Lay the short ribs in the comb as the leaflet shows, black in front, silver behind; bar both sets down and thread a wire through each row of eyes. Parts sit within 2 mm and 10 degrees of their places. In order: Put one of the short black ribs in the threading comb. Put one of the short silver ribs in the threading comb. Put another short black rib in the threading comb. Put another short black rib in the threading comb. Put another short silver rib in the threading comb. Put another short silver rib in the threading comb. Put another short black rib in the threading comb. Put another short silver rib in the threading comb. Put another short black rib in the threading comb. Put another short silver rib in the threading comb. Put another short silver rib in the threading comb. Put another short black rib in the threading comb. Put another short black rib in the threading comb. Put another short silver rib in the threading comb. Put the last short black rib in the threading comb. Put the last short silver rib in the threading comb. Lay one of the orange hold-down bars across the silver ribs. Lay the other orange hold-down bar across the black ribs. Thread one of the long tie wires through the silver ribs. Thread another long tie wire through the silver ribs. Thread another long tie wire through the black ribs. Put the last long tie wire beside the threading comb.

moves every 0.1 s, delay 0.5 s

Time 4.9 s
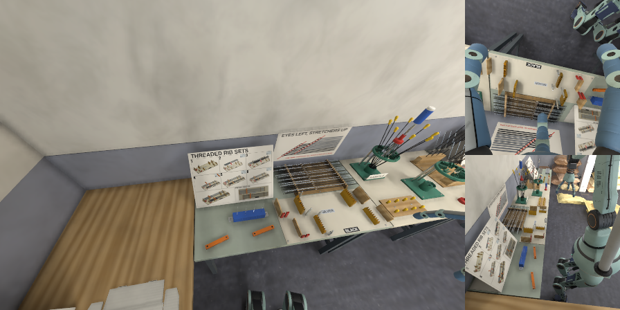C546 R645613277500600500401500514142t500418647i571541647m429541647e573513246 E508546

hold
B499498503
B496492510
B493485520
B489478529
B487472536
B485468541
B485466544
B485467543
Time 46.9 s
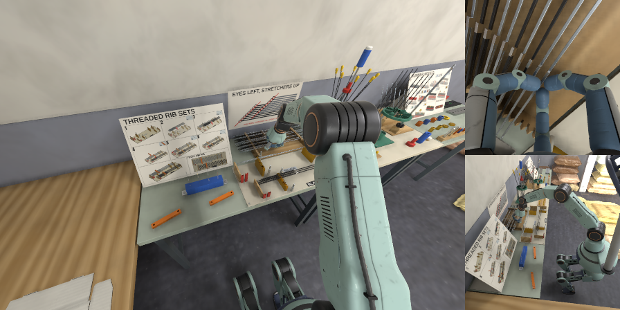C545 R552641409491595529529530409006t500488632i508506633m490506633e551545313 E482545

Rm505497496
R500499500t500503499
R500493500
R500486500
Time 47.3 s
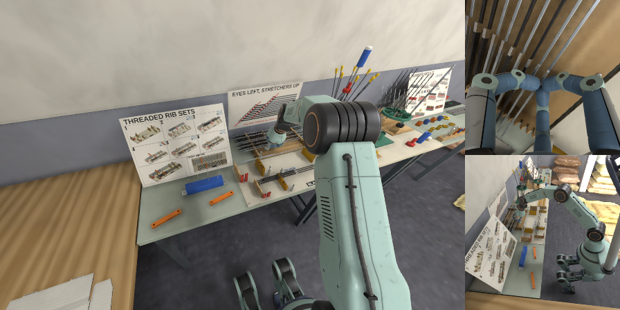C545 R552642409491595529529530409003t500488632i506505634m492505633e551545313 E482545

R500478500
R502472497
R504467491m504497497
R505464482
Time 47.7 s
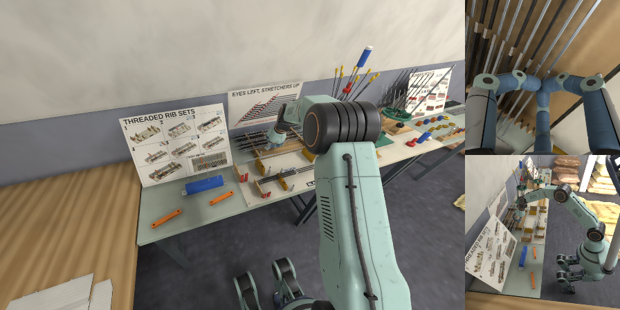C545 R552641409491595529529530409002t500489632i505505633m493505632e551545313 E482545

R507465471
R503474462497500499500
R494487457492500498500
R486500458491500497500
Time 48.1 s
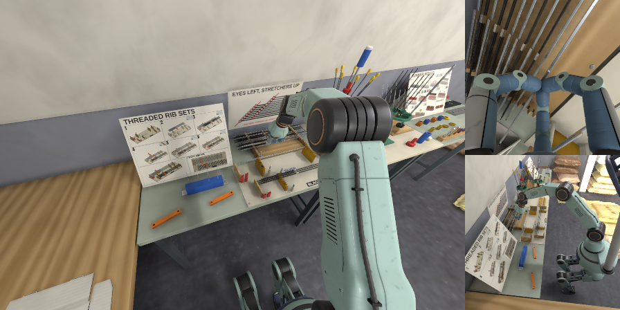C545 R553631408491595529529530409001t500489631i506504633m493504632e551541310 E482545

R482510462
R485511471
R493506486
R498502497
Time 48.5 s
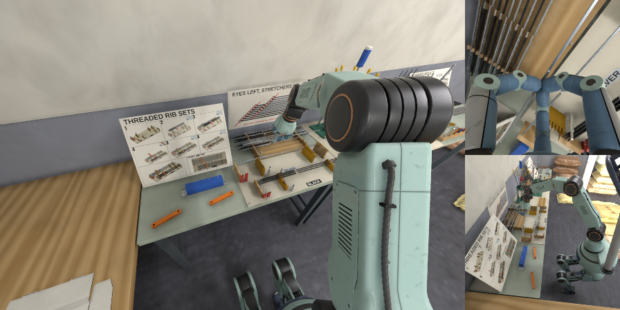C545 R554618395492596527529528409001t500489631i506504633m493504632e550530299 E482545

hold
hold
R500501501499501504500
R500502503497502507500
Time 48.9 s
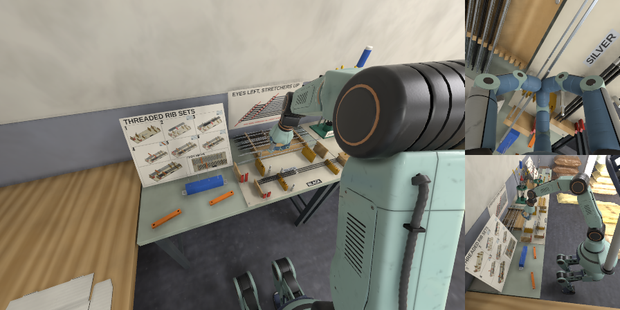C545 R548621380494598521530522407001t500489632i506504633m493504632e547523290 E482545

R500504503497503508500
R499507502498503508500
R500512500
R501519498
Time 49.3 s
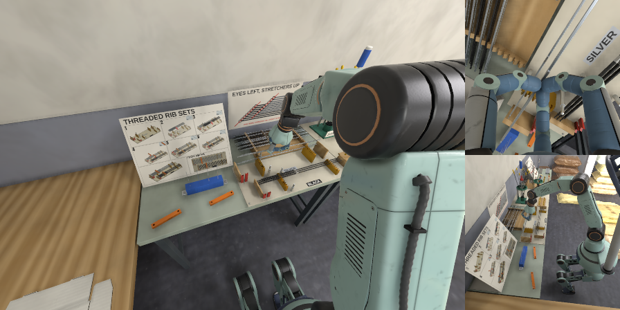C545 R548621380493598521530522407001t500489632i506504633m493504632e547523289 E482545

R501519497499500501500
R501514498499500502500
R501511499500500503500
R500510500499500503500
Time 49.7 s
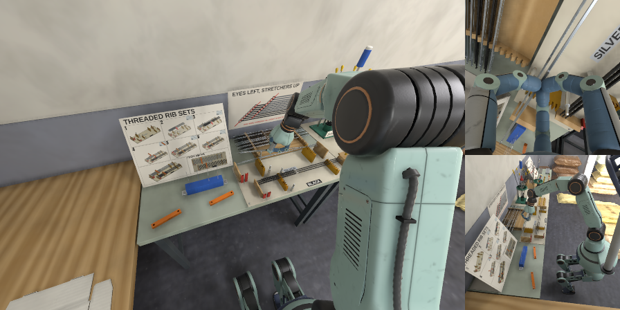C545 R547624381483597518524522405001t500489632i506504633m493504632e548525292 E482545

R500506500
hold
hold
hold
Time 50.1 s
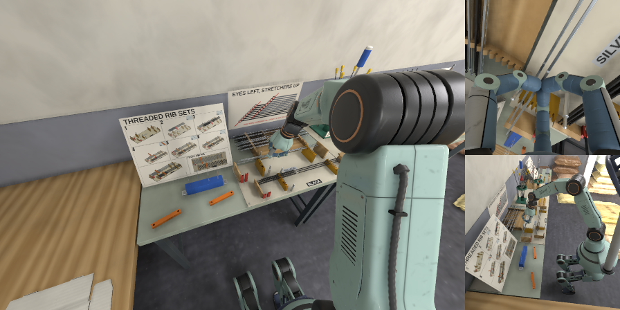C545 R547631380481597517523521405001t500489632i505504633m493505633e549527295 E482545

Rt500500499i499499498m501499497
Rt500496501i505502500m496502499
Rt500493501i509505500m492504499
Rt500493502i510505501m492504500
Rt500496501i508504501
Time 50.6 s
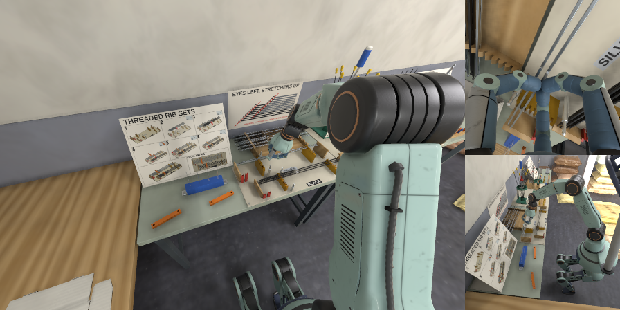C545 R547633380479596516523521405001t500489631i505504632m493505633e550528296 E482545

Ri504502501
hold
R500498499
R502489495
